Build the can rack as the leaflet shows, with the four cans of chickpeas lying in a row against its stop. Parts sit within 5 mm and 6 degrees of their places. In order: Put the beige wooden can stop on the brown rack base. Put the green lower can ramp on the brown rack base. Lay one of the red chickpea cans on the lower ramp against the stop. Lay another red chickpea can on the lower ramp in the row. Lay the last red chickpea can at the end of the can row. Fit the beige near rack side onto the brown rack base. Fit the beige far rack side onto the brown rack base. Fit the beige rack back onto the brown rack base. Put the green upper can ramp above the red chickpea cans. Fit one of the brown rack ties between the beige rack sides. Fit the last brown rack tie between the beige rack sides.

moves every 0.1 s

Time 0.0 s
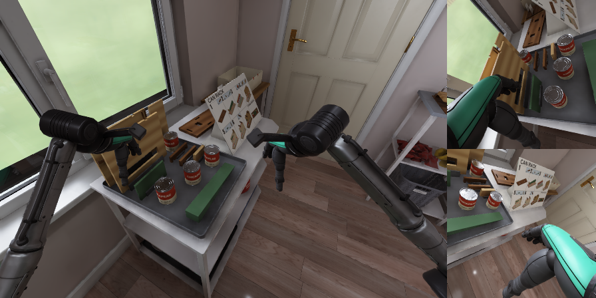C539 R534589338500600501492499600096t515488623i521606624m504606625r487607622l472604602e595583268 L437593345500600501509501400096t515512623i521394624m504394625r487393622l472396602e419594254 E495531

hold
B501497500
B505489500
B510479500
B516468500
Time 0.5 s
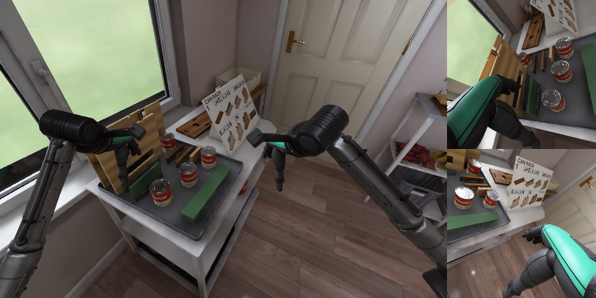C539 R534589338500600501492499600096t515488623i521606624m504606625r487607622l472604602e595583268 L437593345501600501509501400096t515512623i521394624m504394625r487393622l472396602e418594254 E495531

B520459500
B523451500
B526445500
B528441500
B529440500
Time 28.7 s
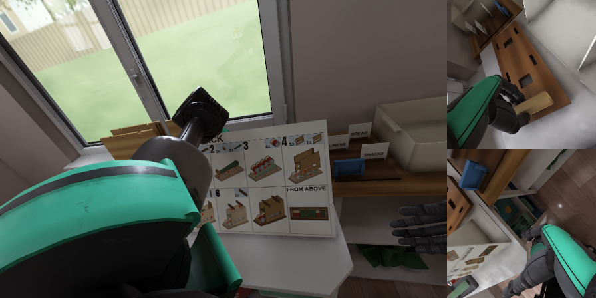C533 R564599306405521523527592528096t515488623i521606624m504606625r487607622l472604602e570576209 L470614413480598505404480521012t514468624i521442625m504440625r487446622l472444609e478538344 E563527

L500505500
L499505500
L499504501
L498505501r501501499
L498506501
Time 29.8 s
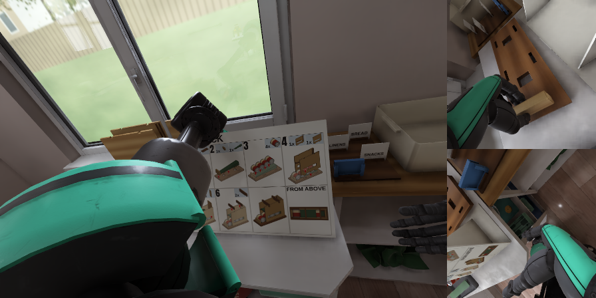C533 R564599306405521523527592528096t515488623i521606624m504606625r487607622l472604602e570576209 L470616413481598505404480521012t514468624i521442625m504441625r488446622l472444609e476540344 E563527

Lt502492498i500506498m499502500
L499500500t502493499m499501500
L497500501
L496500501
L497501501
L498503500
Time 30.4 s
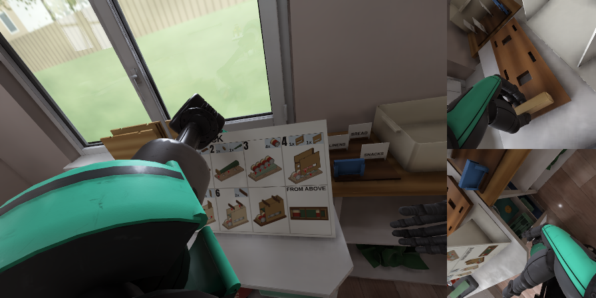C533 R564599306405521523527592528096t515488623i521606624m504606625r487607622l472604602e570576209 L469616414481598505404480521013t515469625i521442625m503440625r488447622l472444609e474541344 E563527

L499504500
L499505500t501491497
L499506500t501490497m501502499
Lt501489496i500507497
Lm500503499
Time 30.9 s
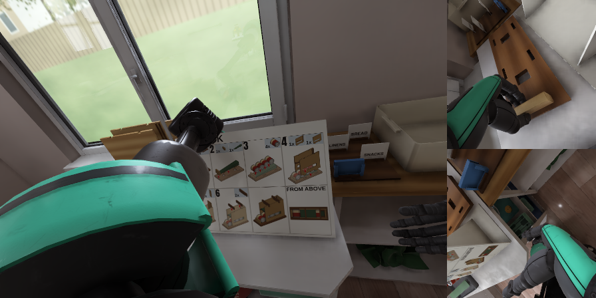C533 R564599306405521523527592528096t515488623i521606624m504606625r487607622l472604602e570576209 L469618414481598505404480521013t515469624i521442625m504440625r488446622l472444609e473543344 E563527

L499501499t501489497
hold
Lt501490497i499506498m500502499
Lt501496499i500502499m500501500
L499500499t500501500i500499500m500499500
Li500499500r500499500l500499500
Lt500501500i500498500m500498500r500497500l500497500
Lt500502500i500498500m500497500r500496500l500496500
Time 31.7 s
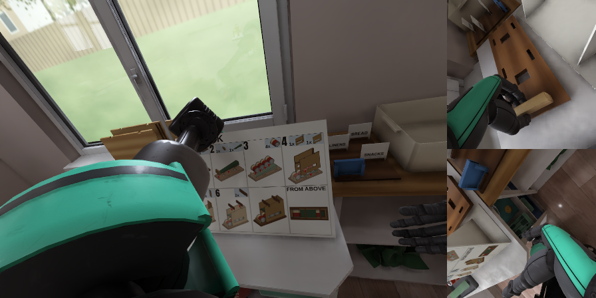C533 R564599306405521523527592528096t515488623i521606624m504606625r487607622l472604602e570576209 L469618414481598505404480521016t514471624i521440625m503439625r488446621l472443609e474543344 E563527

Lt500504500i500495500m500495500r500495500l500494500
Li500492500m500494500r500492500l500490500
L500499500r500485500
L500496500t501501500r500487500l500493500
L500490500t501507500i500493501m501493500r500489500l500491500
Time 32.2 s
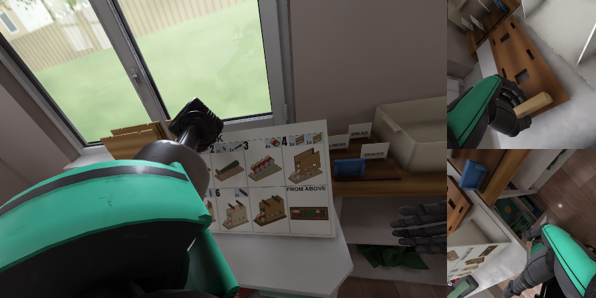C533 R564599306405521523527592528096t515488623i521606624m504606625r487607622l472604602e570576209 L468618414480598505404480521027t514474624i521432625m503432625r488430621l472431609e474543344 E563527

L500483499t500512500i500488501m501488500r500489500l501488500
L499477498500499499500t500516500i500485500m500484500r500486500l501484500
L495474496500496499500t500517500i500484500m500483500r500484500l501486499
L488473493500491498500t500515500i500486500m500486500r500486500l500489498
L481473488500487497500r500492500
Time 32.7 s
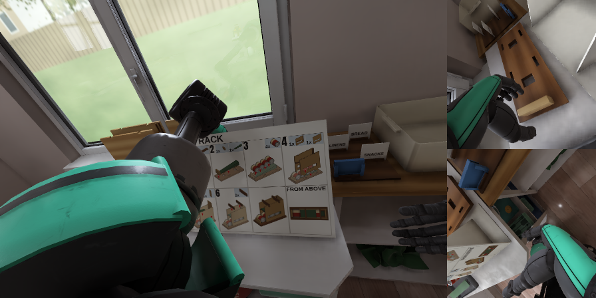C533 R564599306405521522527592528096t515488623i521606624m504606625r487607622l472604602e570576209 L467608413482598504403481517067t515494624i522412626m504412625r488411621l473411609e478533343 E563527

L473474483499484497500l500495498
L468476478498482498500
L463480474498481499500
L460484472498480500500
L457488470498480500500
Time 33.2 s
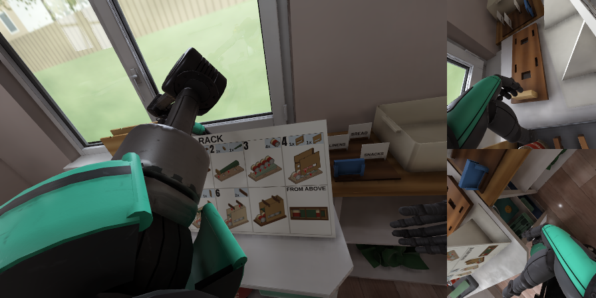C533 R564599306405521522527592528096t515488623i521606624m504606625r487607622l472604602e570576209 L451596402486599498402486487079t515501624i522406626m504406625r488406621l473406607e481520341 E563527

L455491469498481500500
L454493468498481500500
L453495467499481500500
L452497466499481501500
L452498466499480501500
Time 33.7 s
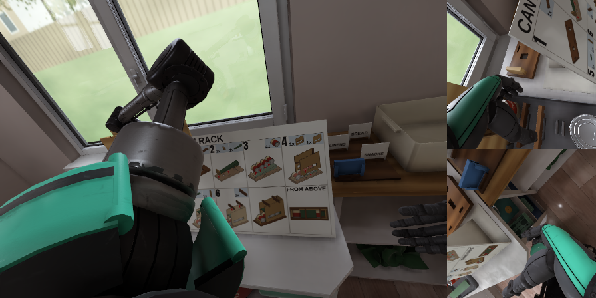C533 R564599306405521522527592528096t515488623i521606624m504606625r487607622l472604602e570576209 L425592383489599490414485450079t515501624i522406626m504406625r488406621l473406607e476515341 E563527

L452499467500480500500
L453499468501481500500
L453500468500481501500
L452501467500481501500
L453503467500481501500
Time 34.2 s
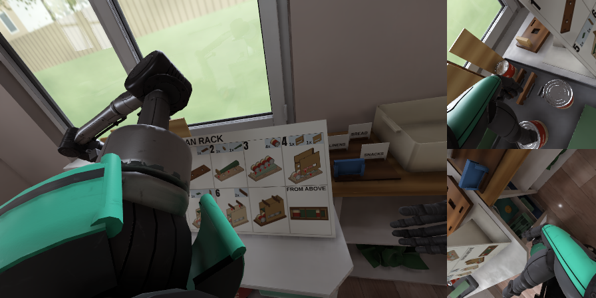C533 R564599306405521523527592528096t515488623i521606624m504606625r487607622l472604602e570576209 L400592365493599487438486423079t515501624i522406626m504406625r488406621l473406607e463518341 E563527

L454505468500481501500
L455508469499480501500
L457511471499480501500
L461514474498481501500
L468518477498483500500
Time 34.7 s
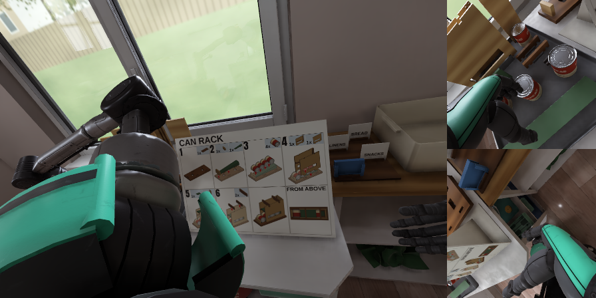C533 R564599306405521523527592528096t515488623i521606624m504606625r487607622l472604602e570576209 L377597350497599484469484406079t515501624i522406626m504406625r488406621l473406607e447525340 E563527

L477521482498486500500
L484521488498489500500
L492517494499494500500
L497513498500497500500
L499507500500499500500
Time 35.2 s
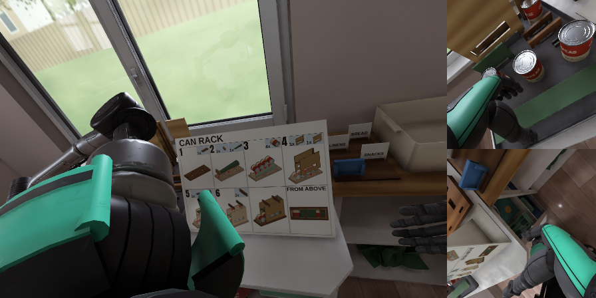C533 R564599306405521523527592528096t515488623i521606624m504606625r487607622l472604602e570576209 L370606344501598481485481403079t515501624i522406626m504406625r488406621l473406607e440530339 E563527

hold
L500499499
hold
L500501500t500496500i499503500m500504500r500504500l499504502
L497506501499501503500t500495500i499504500m500505500r500505500l499506502
L495511501498501504500t500495500i500504500m500505500r500505500
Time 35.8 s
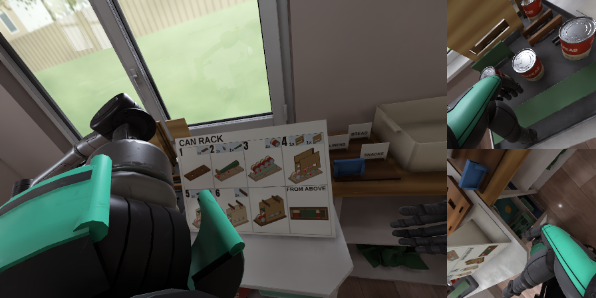C533 R564599306405521523527592528096t515488623i521606624m504606625r487607622l472604602e570576209 L369608344499598480485481403073t515498624i521409626m504409625r488409621l472410609e440530338 E563527

L496514501498501503500t500495500i500504500m500505500r500505500l500505500
L498517500499501502500t500495500i500504500m500505500r500505500l500504500
L499518500t500495500i500504500m500505500r500505500l500504500
L500517500t500495500i500504500m500505500r500505500l500504500
L501514500t500495500i500504500m500505500r500505500l500504500
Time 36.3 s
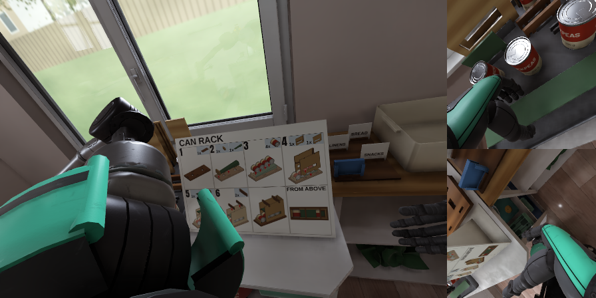C533 R564599306405521523527592528096t515488623i521606624m504606625r487607622l472604602e570576209 L368617344496598478484478404059t515490624i521415626m504417625r488417621l472418609e438532338 E563527

L500510500t500496500i500504500m500505500r500505500l500504500
L500505500t500496500i500505500m500505500r500505500l500504500
Lt500501500i500505500m500505500r500505500l500504500
Li500505500m499500500r500505500l500504500
Li500505500m500499500r499500500l500504500
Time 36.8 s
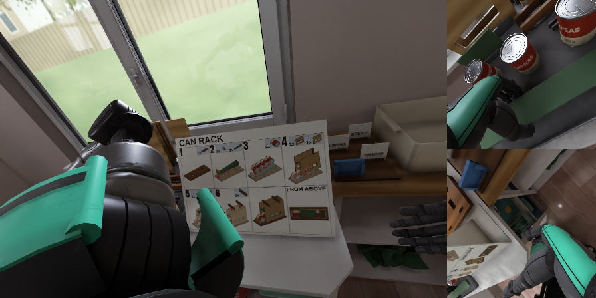C533 R564599306405521523527592528096t515488623i521606624m504606625r487607622l472604602e570576209 L368620344496598479484478404052t515490624i521422626m504423625r488424621l472424609e437532338 E563527

Li500506500r500498500l500504500
Lt501492500i500503500m500503500r500501500l500501500
Lt501483499i500506499m500505499
Lt502476497i500510498m500507499
Li500511497r500503500
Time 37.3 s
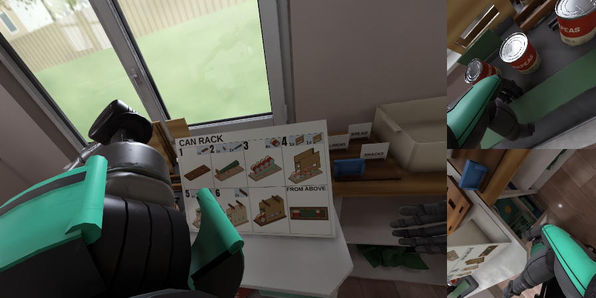C533 R564599306405521523527592528096t515488623i521606624m504606625r487607622l472604602e570576209 L368619344496598479484478404049t515487625i521424626m504423625r487424622l472427609e437532338 E563527

Lt501477496i500514497m500508498l500502500
L500498500
L500492500r500504499
L501486500499502501500t500477496l501501500
L503481500499505501500
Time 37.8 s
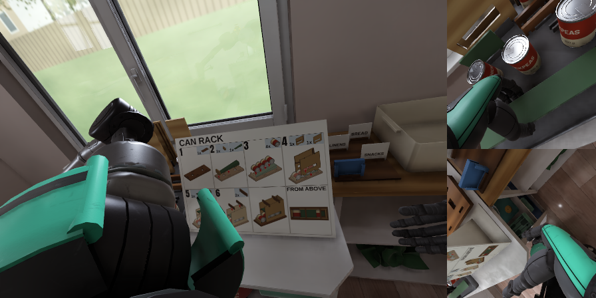C533 R564599306405521522527592528096t515488623i521606624m504606625r487607622l472604602e570576209 L368617344495597478483478404048t516487625i521424625m504424625r487425622l472428609e438531338 E563527

L505479501498509501500
L506480501496513502500
L508482502495516503500
L509482503495517504500
L508482505494517504500
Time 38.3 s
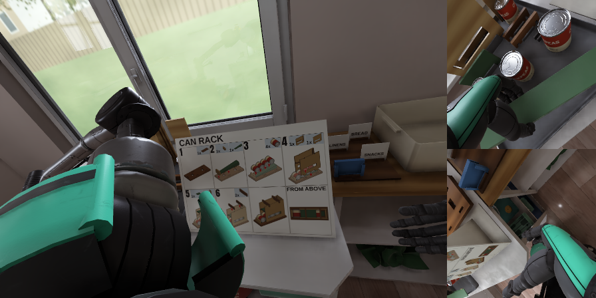C533 R564599306405521523527592528096t515488623i521606624m504606625r487607622l472604602e570576209 L372607345485596475463471412048t516487625i521424625m504424625r487425621l473428609e444528340 E563527

L508482507493517504500
L509482508492517504500
L510482510491517505500
L511481512491516504500t498477496l499501500
L512482515491516503500
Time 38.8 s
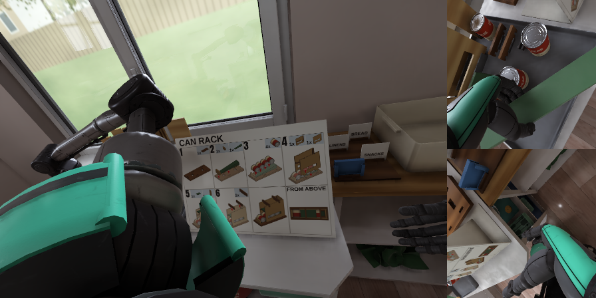C533 R564599306405521523527592528096t515488623i521606624m504606625r487607622l472604602e570576209 L376598349468589468441455433048t516487625i521424625m504424625r487425621l472428609e453524341 E563527

L514482517492516503500
L517483520492517502500
L520485522492517500500
L523487523492517498500
L525488522493517498500
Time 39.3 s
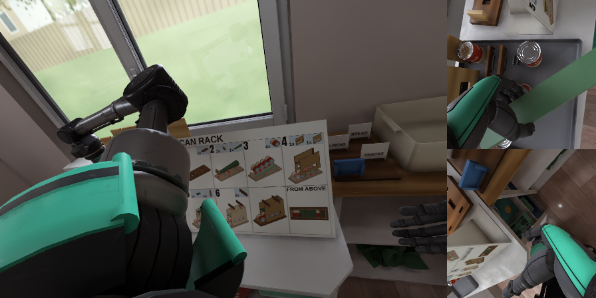C533 R564599306405521523527592528096t515488623i521606624m504606625r487607622l472604602e570576209 L384590360457584467425446461048t515487625i521424625m504424625r487425621l472428610e461522342 E563527

L528490522494518497500
L530492522495518496500
L532495521496517495500
L533496519496517495500
L534497518496518495500
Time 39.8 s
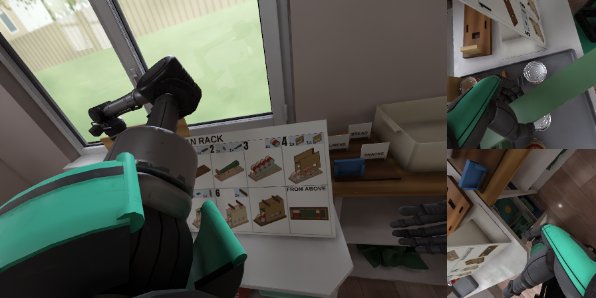C533 R564599306405521523527592528096t515488623i521606624m504606625r487607622l472604602e570576209 L400587372453585475414450492048t515487625i521424625m504424625r487425621l472428610e469520342 E563527

L535498517497518495500
L536499516497518495500
L536500515497518494500
L536501514498518494500
L537502513498518495500i499513498r501503499l501502500
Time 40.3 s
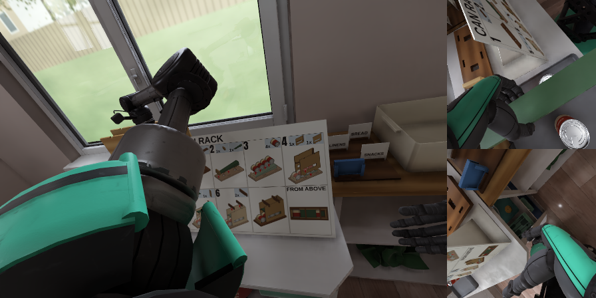C533 R564599306405521523527592528096t515488623i521606624m504606625r487607622l472604602e570576209 L417587380454587485412457521048t515487625i521424625m504424625r487425621l472428610e478519341 E563527

L537503511498518495500
L537503511498518495500
L537503510499518495500
L537504509499518495500
L537505508499518495500
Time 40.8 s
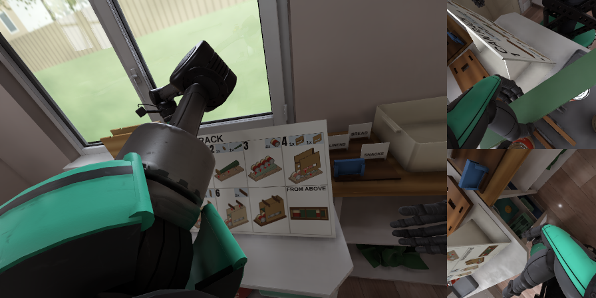C533 R564599306405521522527592528096t515488623i521606624m504606625r487607622l472604602e570576209 L439589387459591498422467553048t515487625i520424625m503424625r488425621l472428610e487519339 E563527

L537505507499518496500
L537505507499519496500
L538505507499519495500
L538506506499518495500
L537507505499518496500
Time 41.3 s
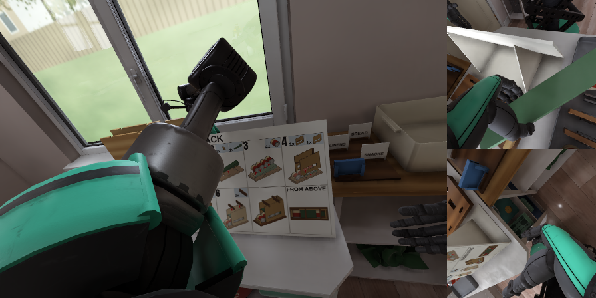C533 R564599306405521522527592528096t515488623i521606624m504606625r487607622l472604602e570576209 L459593391468594509442473577048t515487625i520424625m503424625r488425621l472428610e495520336 E563527

L537507504500519496500
L537507504500519496500
L538507504500518496500
L538508503500518496500
L537508502500519495500
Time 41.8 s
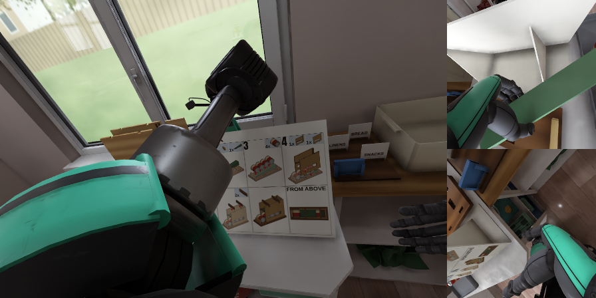C533 R564599306405521523527592528096t515488623i521606624m504606625r487607622l472604602e570576209 L477597393478596517467476591048t515487625i520424625m503424625r488425621l472428610e503523333 E563527

L537508501499519495500
L537508502499518496500
L538510501500518496500
L538510500500519495500
L538510499500519495500
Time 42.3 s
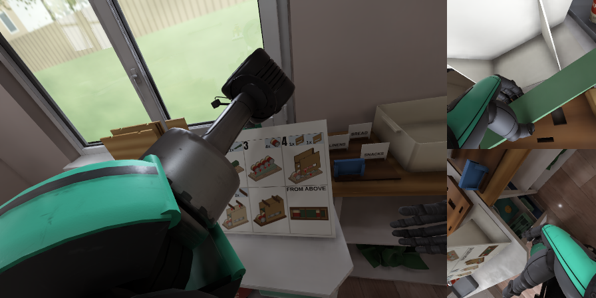C533 R564599306405521522527592527096t515488623i521606624m504606625r487607622l472604602e570576209 L498603394492597521498479598048t515487625i520424625m503424625r488425621l472428610e509527331 E563527

L536511499500518495500
L534512499500516496500
L527512500500513497500t498477496m501507499r500502500l500501500
L519512499500509497500
L510510499500505498500
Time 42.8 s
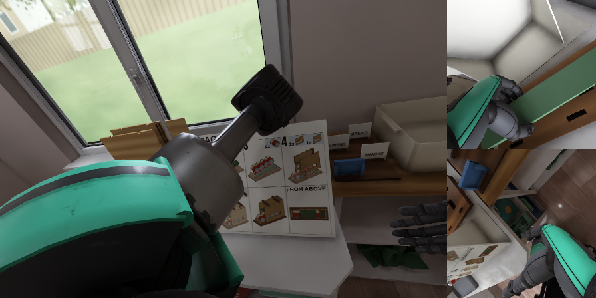C533 R564599306405521523527592527096t515488623i521606624m504606625r487607622l472604602e569576209 L515610394505598521525478594048t514487625i520424625m504424626r488425621l472428610e511534330 E563527

L504508500
hold
hold
hold
hold
hold
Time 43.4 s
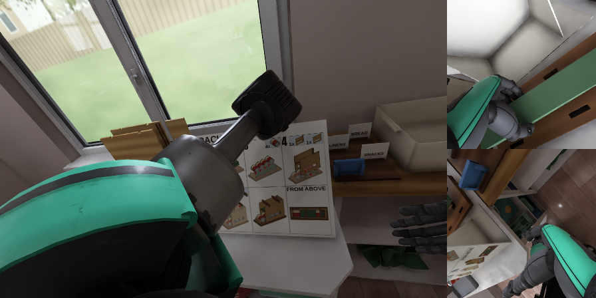C533 R564599306405521523527592528096t515488623i521606624m504606625r487607622l472604602e570576209 L517613394507598521527478594048t514487625i520424625m504424626r488424621l472428610e511536330 E563527

hold
L500498499500501500500
hold
hold
L499499500
hold
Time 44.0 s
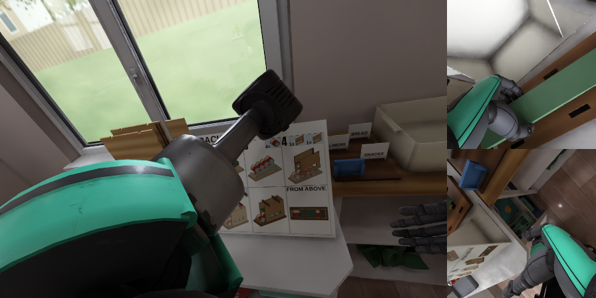C533 R564599306405521523527592528096t515488623i521606624m504606625r487607622l472604602e570576209 L517613394507598521528478594048t514487625i520424625m504424626r488424621l472428610e511535330 E563527

Lt500477496m501508498
L499499500
L498500500499500500500
L497501500498500500500
L497501500
L497502500498501500500
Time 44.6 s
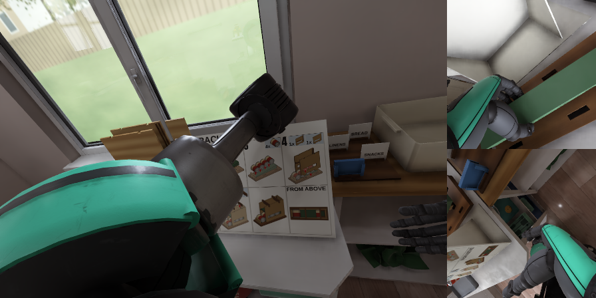C533 R564599306405521522527592527096t515488623i521606624m504606625r487607622l472604602e570576209 L516613394507598519528480594048t514487625i520424625m505424626r488424621l472428610e509537331 E563527

L497503499
L498504500
L500503500
L500504500
L500504499t501477496i500513498
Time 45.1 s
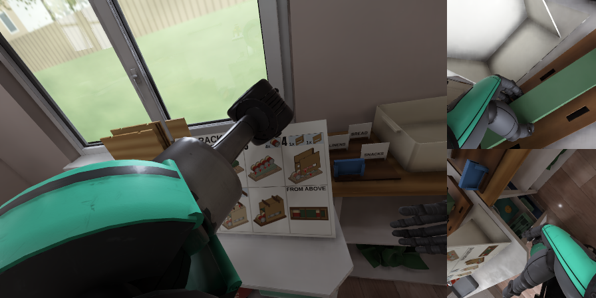C533 R564599306405521523527592528096t515488623i521606624m504606625r487607622l472604602e570576209 L516616395507598517529481594048t514487625i520424625m505424626r488424621l472428610e508539332 E563527

L500504499
L499498500
hold
hold
hold
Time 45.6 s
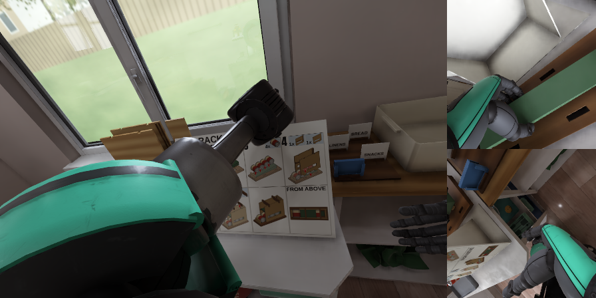C533 R564599306405521523527592528096t515488623i521606624m504606625r487607622l472604602e570576209 L515616394507598517529481594048t515487625i521424626m505424626r488425621l472428610e508539332 E563527

hold
hold
L500498499500500501500
L501496499499500502500
L501495499499500502500
L501495499500500502500
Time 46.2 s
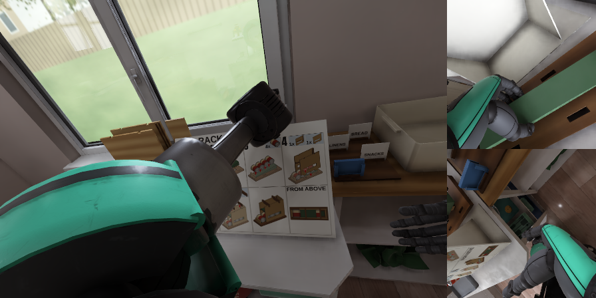C533 R564599306405521522527592527096t515488623i521606624m504606625r487607622l472604602e570576209 L516615394505599516529483594048t515487625i521424626m505424626r488425621l472428610e507540332 E563527

L501497499500500502500
L501500500
L500503500
L500504500t502477496m499507498
L500504499
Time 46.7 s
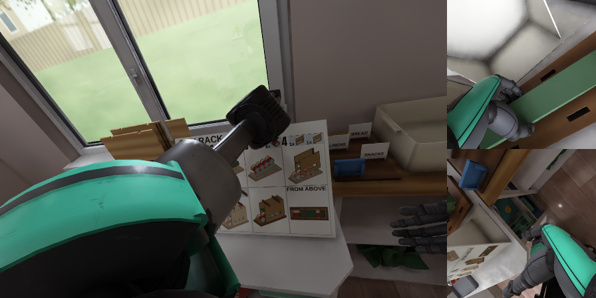C533 R564599306405521523527592528096t515488623i521606624m504606625r487607622l472604602e570576209 L516616394504599516529484594048t515487625i521424626m504424626r488425621l472428610e506542333 E563527

L500504499
L500504500
L500504500
L499504499
L500504499
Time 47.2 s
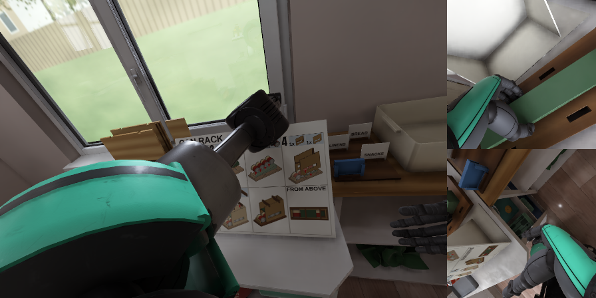C533 R564599306405521523527592528096t515488623i521606624m504606625r487607622l472604602e570576209 L516619394504599516530483594048t515487625i521424626m504424625r488425621l472428610e506544333 E563527

L500503500
hold
L500498500
hold
hold
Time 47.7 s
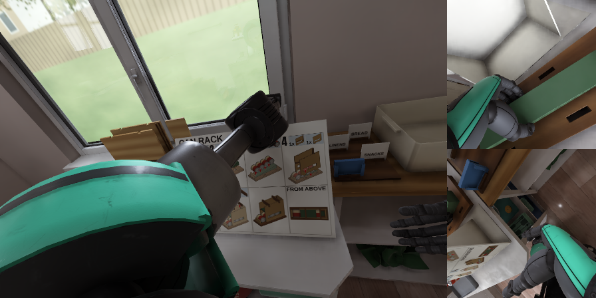C533 R564599306405521522527592528096t515488623i521606624m504606625r487607622l472604602e570576209 L516619394504599516530484594048t515487625i521424626m504424625r488425621l472428610e505544333 E563527

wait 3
Lt500486498i500508499m500504499r500501500l500501500
Lt500498500i500501500m500501500r500501500l500501500
Lt500501500i500499500m500499500r500499500l500499500
Lt500501500i500499500m500498500r500498500l500498500
Lt500501500i500498500m500498500r500497500l500497500
Lt500502500i500497500m500497500r500497500l500497500
Lt500506500i500492500m500492500r500491500l500490500
Lt500505500i500492500m500492500l500489500
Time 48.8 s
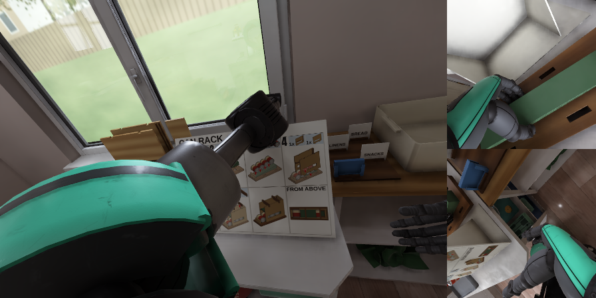C533 R564599306405521523527592528096t515488623i521606624m504606625r487607622l472604602e570576209 L516619394504599516529483594058t515492625i521419626m504419626r488419622l472422610e505544333 E563527

Lt500501500r500494500
Lt500499500r500497500l500494499
L500495500t500505500i500493500m500493500r500493500l500492498
L500488500t500511500i500488500m500488500r500488500l500489496
L498480500t500513500i500487500m500486500r500489500l500489495
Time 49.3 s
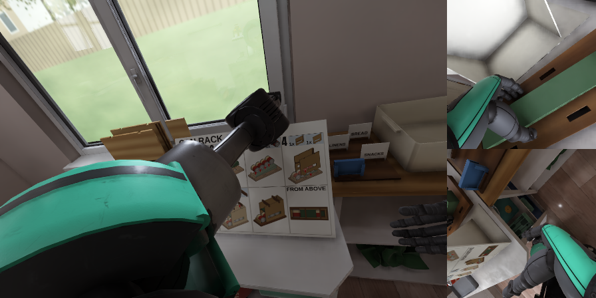C533 R564599306405521523527592528096t515488623i521606624m504606625r487607622l472604602e570576209 L516618394504599516529483594072t515497625i521409626m504409626r488409622l472407608e506542333 E563527

L496474501501500500500i500492499r500491500
L490470505503500500500
L482467509505500501500t500501500
L474465513507499501500
L466464517509499502500
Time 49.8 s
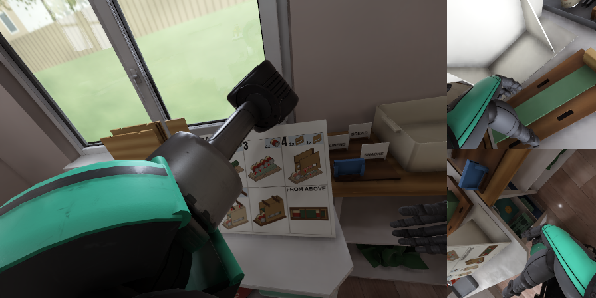C533 R564599306405521522527592528096t515488623i521606624m504606625r487607622l472604602e569576209 L509601398503597523529477593095t515508624i521398625m504398626r488398622l473401605e510530330 E563527

L461465517510500503500
L459466515511501505500
L457467513512502507500
L455469511512503508500
L453472508512504509500
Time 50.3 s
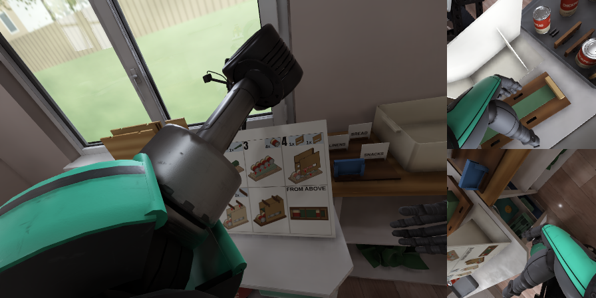C533 R564599306405521522527592528096t515488623i521606624m504606625r487607622l472604602e569576209 L487584407496591542534462586095t515508624i521398625m504398626r488398622l473401605e511518327 E563527

L451474506512505511500e507485489
L450477503512506513500
L449480500511507514500
L448483497511507515500
L448487495510507516500
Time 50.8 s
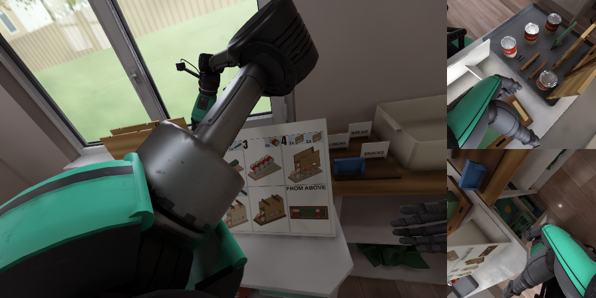C533 R564598306405521522527592528096t515488623i521606624m504606625r487607622l472604602e569576209 L462572409485579559550455574095t515508624i521398625m504398626r488398622l473401605e515512321 E563527

L448491492510507516500
L449494489509507517500
L449498486508507517500
L449501483508507517500
L449505479507507517500
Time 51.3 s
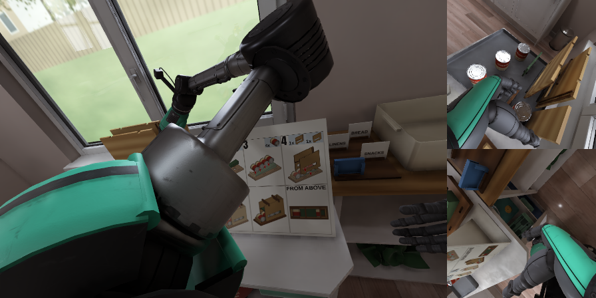C533 R564598306405521522527592528096t515488623i521606624m504606625r487607622l472604602e569576209 L432568403473561575573462557095t515508624i521398625m504398626r488398622l473401605e518514319 E563527

L449508476506507517500
L450512474505506516500
L451515471505506515500
L454517467504505514500
L458520464503505512500
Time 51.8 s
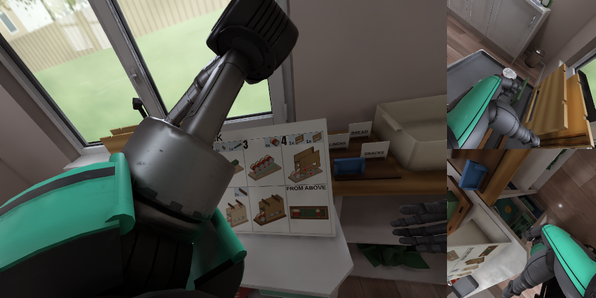C533 R564598306405521522527592528096t515488623i521606624m504606625r487607622l472604602e570576209 L406574389468545583588480544095t515508624i521398625m504398626r488398622l473401605e506505325 E563527

L462523463503506510500
L466525461504507509500
L471526460504508508500
L476528459504509507500
L483529460505511506500
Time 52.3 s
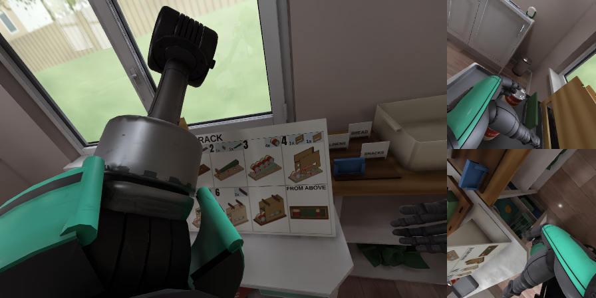C533 R564598306405521522527592528096t515488623i521606624m504606625r487607622l472604602e570576209 L389587369474535590595493531095t515508624i521398625m504398626r488398622l473401605e480507337 E563527

L489529463507513506500
L493526471507513505500e450539513
L496524481506511504500e454531506
L499519491504507503500
L499514498502504502500
